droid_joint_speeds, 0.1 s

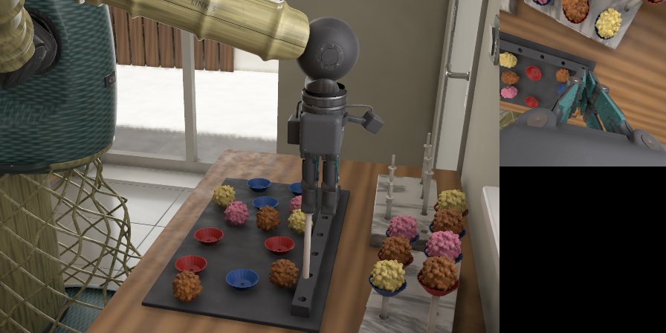R joints 140 50 23 85 -56 -71 12, 778 -555 210, 0 1 -100, -3 -100 -1, 5. Torso joints 602. Base. Camera 841 -1386 627, -18 90 -40, 98 20 0

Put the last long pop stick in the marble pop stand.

[-0.03, -0.24, 0.19, -0.25, 0.19, -0.24, 0.00, 1.00, 0.002, 0.000, 0.000, 0.00]
